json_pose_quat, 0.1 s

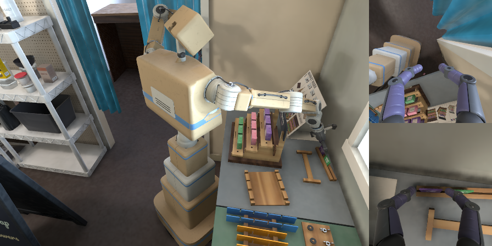R 539 -552 860, 33 -32 -89, -71 -70 -1, 63, tips 0 -40 146, 0 39 146. L 376 317 1136, -1 4 -100, 94 33 0, 34, tips 0 26 146, 0 -25 147. Base. Camera -563 -789 1813, 45 63 -64, 77 -63 -8
{"right": {"position": [0.539, -0.552, 0.860], "rotation": [0.089, 0.896, -0.376, 0.219], "gripper": 0.063, "thumb": [0.000, -0.040, 0.146], "index": [0.000, 0.039, 0.146]}, "left": {"position": [0.376, 0.317, 1.136], "rotation": [0.014, -0.577, -0.817, -0.012], "gripper": 0.034, "thumb": [0.000, 0.026, 0.146], "index": [0.000, -0.025, 0.147]}, "base": [0.000, 0.000, 0.000]}

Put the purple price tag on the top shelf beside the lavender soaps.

{"right": {"position": [0.540, -0.551, 0.844], "rotation": [0.086, 0.898, -0.377, 0.210], "gripper": 0.053, "thumb": [0.000, -0.035, 0.146], "index": [0.000, 0.034, 0.146]}, "left": {"position": [0.376, 0.317, 1.137], "rotation": [0.015, -0.577, -0.817, -0.012]}}
